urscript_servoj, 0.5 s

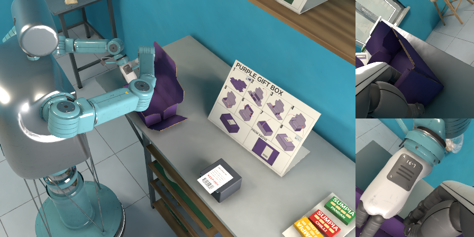R joints 79 -5 -85 56 78 -52 -21, 520 137 888, 7 -8 -99, 20 98 -7, 0, tips 15 42 124, 22 53 126, 4 48 125. L joints 41 39 -47 96 75 -65 -59, 466 155 822, 17 1 -99, 0 100 2, 5, tips 15 -47 122, 21 -66 126, 4 -68 124. Torso joints 313. Base. Camera -55 -1108 2091, 35 57 -74, 85 -53 -1
servoj([1.3748, -0.0940, -1.4855, 0.9843, 1.3613, -0.9158, -0.3638]) # right
rq_move(255) # right
set_thumb([0.015, 0.042, 0.124]) # right
set_index([0.022, 0.053, 0.126]) # right
set_middle([0.004, 0.048, 0.125]) # right
servoj([0.7188, 0.6824, -0.8234, 1.6687, 1.3011, -1.1311, -1.0308]) # left
rq_move(241) # left
set_thumb([0.015, -0.047, 0.122]) # left
set_index([0.021, -0.066, 0.126]) # left
set_middle([0.004, -0.068, 0.124]) # left
set_torso([0.313])
set_base([0.000, 0.000, 0.0000])

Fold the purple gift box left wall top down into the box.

servoj([1.3632, -0.0953, -1.5320, 0.9571, 1.3431, -0.9775, -0.3638]) # right
set_thumb([0.014, 0.043, 0.123]) # right
set_index([0.021, 0.047, 0.124]) # right
set_middle([0.005, 0.048, 0.125]) # right
servoj([0.7246, 0.6779, -0.8281, 1.6567, 1.2955, -1.1381, -1.0344]) # left
rq_move(254) # left
set_thumb([0.017, -0.054, 0.120]) # left
set_index([0.021, -0.056, 0.123]) # left
set_middle([0.003, -0.067, 0.124]) # left
set_torso([0.311])
set_base([0.000, 0.000, -0.0002])
